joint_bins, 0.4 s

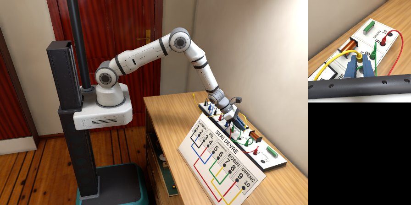R joints 14 57 92 -126 26 146, 752 -250 109, 58 -51 -63, -65 -76 2, 12. Torso joints 574. Base. Camera 85 -1037 817, 18 83 -53, 98 -20 2

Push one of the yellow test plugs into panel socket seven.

126 137 120 136 131 126 1 128 128 128 128
